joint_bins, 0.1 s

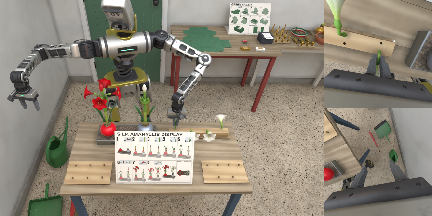R joints 110 122 -103 105 -99 97 11, 191 -584 269, 0 0 -100, -45 -89 0, 64. L joints 67 51 -103 105 63 -62 -135, 388 221 79, 6 -2 -100, -29 -96 0, 11. Torso joints 466. Base. Camera 1397 -250 1254, -68 25 -68, 32 95 3

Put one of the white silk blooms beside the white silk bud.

128 128 128 128 128 128 128 148 128 128 128 128 128 128 128 0 128 128 128 128
